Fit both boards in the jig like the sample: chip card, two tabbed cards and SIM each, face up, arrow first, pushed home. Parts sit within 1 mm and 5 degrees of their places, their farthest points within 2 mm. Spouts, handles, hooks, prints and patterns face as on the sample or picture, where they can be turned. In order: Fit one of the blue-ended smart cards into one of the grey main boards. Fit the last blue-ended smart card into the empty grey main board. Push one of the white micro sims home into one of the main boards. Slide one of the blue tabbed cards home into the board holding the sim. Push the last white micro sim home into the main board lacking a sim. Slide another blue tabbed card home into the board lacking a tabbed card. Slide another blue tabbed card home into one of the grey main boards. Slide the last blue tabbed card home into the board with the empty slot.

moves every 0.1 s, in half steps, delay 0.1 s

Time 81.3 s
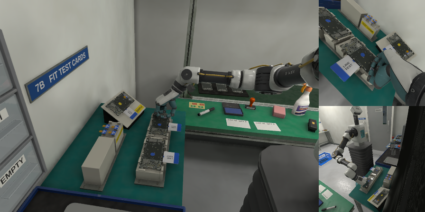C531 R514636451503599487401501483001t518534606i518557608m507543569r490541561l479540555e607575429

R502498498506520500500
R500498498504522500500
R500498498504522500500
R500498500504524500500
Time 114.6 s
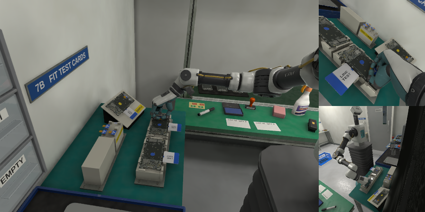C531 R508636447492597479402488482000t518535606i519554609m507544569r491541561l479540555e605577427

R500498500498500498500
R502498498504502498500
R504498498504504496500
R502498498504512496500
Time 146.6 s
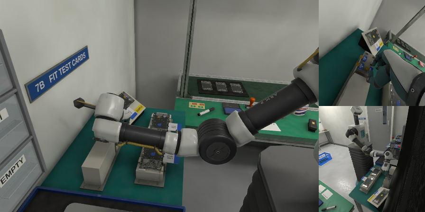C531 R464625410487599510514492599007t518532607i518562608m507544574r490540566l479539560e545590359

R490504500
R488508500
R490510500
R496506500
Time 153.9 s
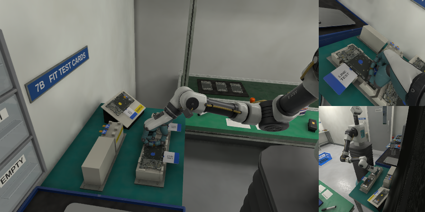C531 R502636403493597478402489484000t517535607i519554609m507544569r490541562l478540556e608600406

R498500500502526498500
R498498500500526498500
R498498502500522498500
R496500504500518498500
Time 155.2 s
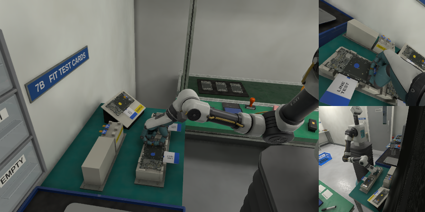C531 R501636404489598481401492513000t517535607i519554608m507544569r490541562l478540556e608605397

R496498490
R496498490
R498496490
R498496492
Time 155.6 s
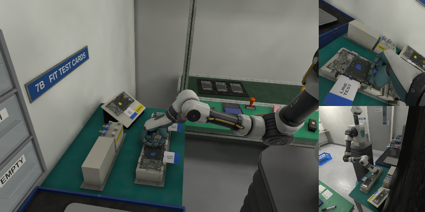C531 R501636402489598481401492513000t517535607i519554608m507544569r490541562l478540556e607606396

R500496494
hold
hold
hold
R500498496500490502500
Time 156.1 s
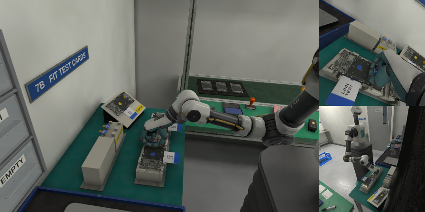C531 R501635402489598481401492513000t517535607i519554608m507544569r490541562l478540556e607606395

R502496496502480504500
R504496494502470506500
R506494494502462508500
R506494494502466506500t501502499i500498499
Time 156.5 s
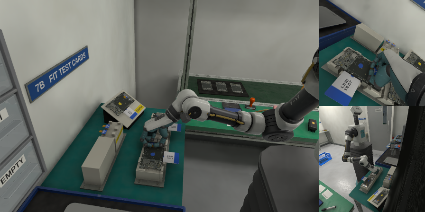C531 R501635401489597480401488496000t517535607i519554608m507544569r490541562l478540556e608604399

R504494494502474506500
hold
R500498498500496500500
hold
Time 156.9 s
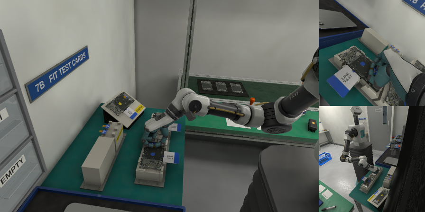C531 R502635400489597479403485481000t518535607i519554608m507544569r490541562l478540556e609600405

hold
R500498498502500502500
R500500502504498504500
R502502504504496504500
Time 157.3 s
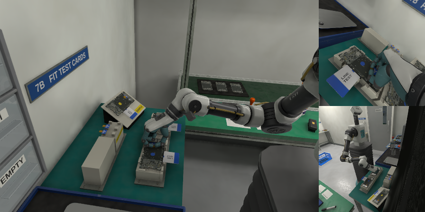C531 R502635400489597480403485481000t518535607i519554608m507544569r490541562l478540556e609600405

R502502506490498500500
R500500506478500495500
R500498506
R500498502500500498500
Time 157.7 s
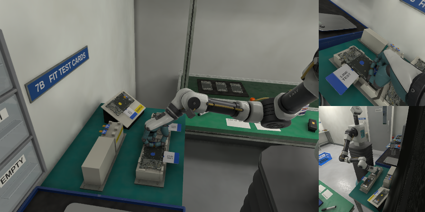C531 R502636402490595472403484480000t518535606i519554608m507544569r490541562l478540556e609598408

R500498500506502498500
R500498498504504496500
R500498498502510496500
R500498498502518496500
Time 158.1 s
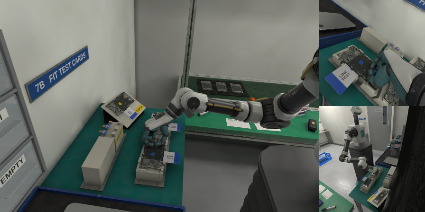C531 R502636402491596474403486482000t518535606i519554609m507544569r490541562l478540556e609598408

R500498498502522498500
R498498500502524500500
R498498500502524500500
R498498500500526498500
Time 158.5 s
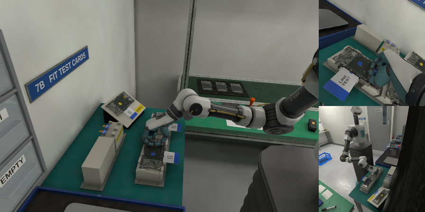C531 R502636403488597477401487498000t518535606i519554609m507544569r490541562l478540556e610601404

R496498500500526498500
R496498502500526498500
R496498504500522498500
R496498504500516498500
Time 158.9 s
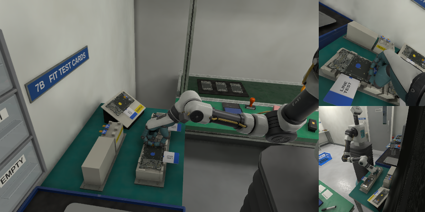C531 R502636403486597479402489517000t518535606i519554609m507544569r490541562l478540556e610605398

R498498502500508498500
hold
hold
hold
Rt499501500
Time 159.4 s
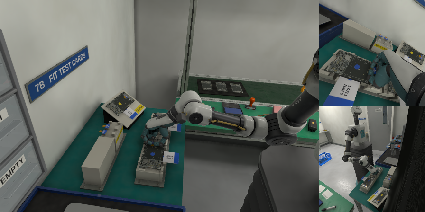C531 R501636404486597480403490522000t519535607i519554609m507544569r490541562l478540556e610606396

Rt500501500i500499500
Rt500499500i500501500
Rt500496501i500503500
Rt500495500i500505500
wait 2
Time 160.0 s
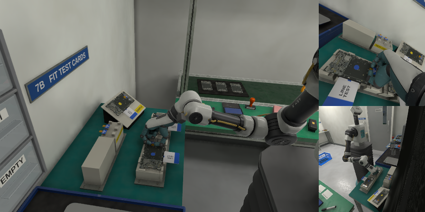C531 R501636404486597480403490522004t519532607i519557609m507544569r490541562l478540556e610606396

Rt500497500
hold
hold
hold
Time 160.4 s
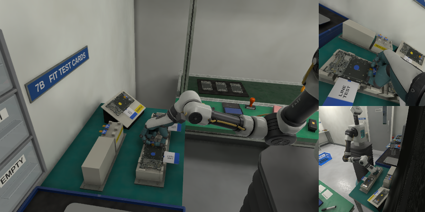C531 R501636404486597480403490522006t519531606i519559609m507544569r490541562l478540556e609606396

R500498496504494494500t500497501
R500498496508490488500
R498498494509488484500
R498498494508488486500t499499500i499502499m500500501
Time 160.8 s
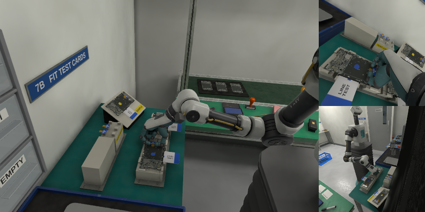C531 R501636404492598483402495517007t519530606i519559609m507544569r490541562l478540556e607606395

R498498496506492492500
R500498500t499504500m500500502r500500502l500500502
R500498502m500500502l500499503
R500498504t499502499i500498499m499500504r500499504l501499504
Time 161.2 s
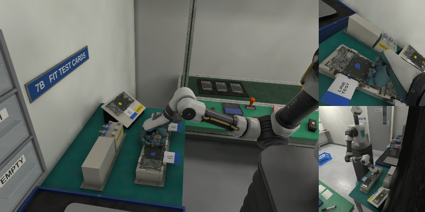C531 R501636404498599486401500512007t518531607i518561608m507544571r490541563l478540557e603607393

R502498506t500505497i501494497m499500501r500500501l501499501
R502498506m500500497r500500497l501500497
R500498504t500503499i500497499m500500497r500500497l501500497
R500496504t500498502i499504502m500500502r499500502l500500502
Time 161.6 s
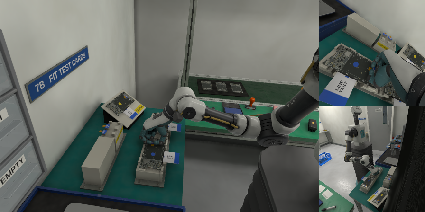C531 R502636405498599486401500512000t518536604i519556605m506544571r491541563l479539557e603606395

R500496506m500500502r499500502l500500502
R502498506m500500502r500500502l500500502
R502498504m500500502r500500502l500500501
R500498504
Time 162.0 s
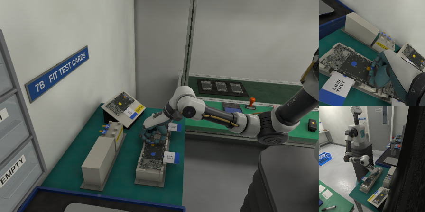C531 R502636407498599486401500512003t518534606i518560607m506544573r490540565l479539559e603605397

R500498502r500500501
Rt499499501
Rt499499501
hold
Ri500501500
R500500500
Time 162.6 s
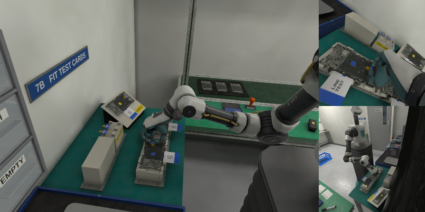C531 R502636408498599486401500512003t518534606i518561607m506544574r490540566l479539560e604605397

Ri500501501
R500500502t498498501
hold
hold
R500498498
Rt498498502i499501501
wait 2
Rt498499501
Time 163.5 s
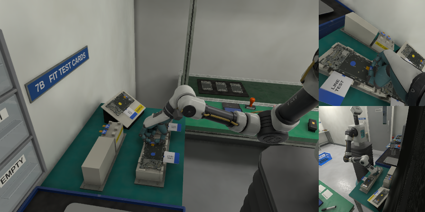C531 R502636408498599486401500512004t518533607i518561608m506544574r490540566l479539560e604605398

hold
R500500498t498497501i499502500
R500500494t498496500i499502499
R498498490i499502499
R498494490i500500499
R498486494t500498501
R500480500t501501500
